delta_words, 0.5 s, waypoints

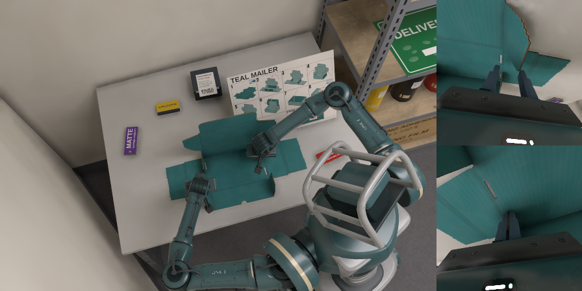R 50 1505 700, -2 98 20, -100 -1 -4, 2. L -176 1469 573, -5 91 41, -99 0 -12, 40. Base. Camera 2324, -7 89 45, 100 8 0

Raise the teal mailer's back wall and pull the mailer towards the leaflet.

R right 3 down 11 away 2 cw 1 close 2 L right 14 down 1 away 12 ccw 5 B500500500
